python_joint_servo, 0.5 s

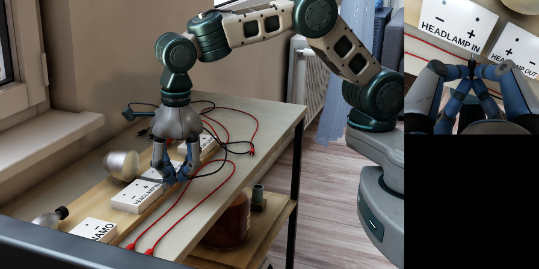R joints 67 -86 38 72 -1 70 155, 568 2 70, 0 0 -100, -71 -70 0, 12, tips 0 -18 157, 18 0 157, 0 13 155, -12 0 155. Torso joints 436. Base. Camera 517 1042 576, 0 -93 -37, -100 0 0
arm.servo_j([1.176, -1.508, 0.655, 1.259, -0.011, 1.229, 2.707])
arm.gripper.move(0.012)
arm.move_thumb(0.000, -0.018, 0.157)
arm.move_index(0.018, 0.000, 0.157)
arm.move_middle(0.000, 0.013, 0.155)
arm.move_ring(-0.012, 0.000, 0.155)
torso.move(0.436)
base.move(0.000, 0.000, 0.000)

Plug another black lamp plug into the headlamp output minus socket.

arm.servo_j([1.306, -1.500, 0.635, 1.301, 0.012, 1.206, 2.937])
arm.gripper.move(0.000)
arm.move_thumb(0.000, -0.013, 0.156)
arm.move_index(0.012, 0.000, 0.155)
arm.move_middle(0.000, 0.011, 0.154)
arm.move_ring(-0.011, 0.000, 0.154)
